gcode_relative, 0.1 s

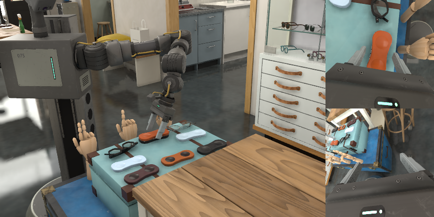R 497 -69 311, 25 74 -62, 83 -49 -25, 110. L 257 537 203, 28 -36 -89, -79 -61 -1, 76. Camera 1413 793 789, -91 -17 -38, -17 99 -5

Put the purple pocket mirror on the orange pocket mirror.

T2 G91 G1 X6.1 Y0.4 Z8.9 A-0.1 B0.1 C0.3 S76.0
